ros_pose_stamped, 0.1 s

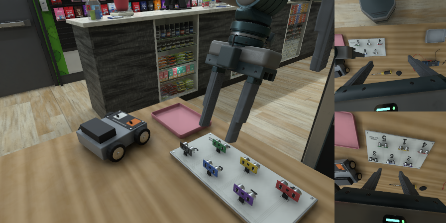R 681 -114 134, 34 -3 -94, 10 99 0, 64. L 688 102 302, 0 0 -100, 0 100 0, 128. Camera 988 112 378, -54 -69 -47, -77 64 -5
right_pose: {position: {x: 0.6814, y: -0.1138, z: 0.1339}, orientation: {x: 0.049, y: 0.984, z: -0.009, w: 0.173}}
right_gripper: {position: 0.0638}
left_pose: {position: {x: 0.6880, y: 0.1020, z: 0.3021}, orientation: {x: 0.000, y: -1.000, z: -0.001, w: 0.001}}
left_gripper: {position: 0.1280}

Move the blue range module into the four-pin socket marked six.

right_pose: {position: {x: 0.6811, y: -0.1138, z: 0.1357}, orientation: {x: 0.050, y: 0.984, z: -0.009, w: 0.172}}
left_pose: {position: {x: 0.6879, y: 0.1019, z: 0.3023}, orientation: {x: 0.000, y: -1.000, z: -0.001, w: 0.001}}
